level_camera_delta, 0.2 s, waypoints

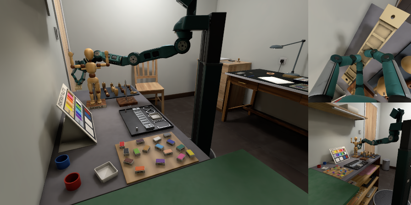R -559 302 1175, -42 89 -17, 82 45 35, 17, tips 0 -4 145, 20 11 152, -21 12 152. Base. Camera 1215, 0 37 93, 100 1 0

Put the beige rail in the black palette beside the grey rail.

R500481500500500500485t500500500i477487487m522487488 B500500500
